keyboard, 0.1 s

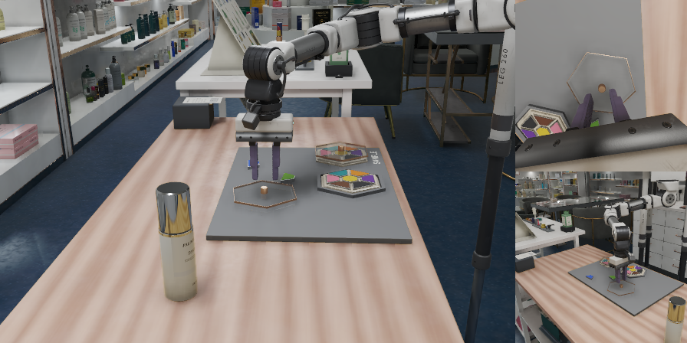R 6 412 1104, -1 100 0, -100 -1 9, 30. Base. Camera 479, -1 35 94, 100 2 0

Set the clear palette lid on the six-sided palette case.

> a1 f6 s2
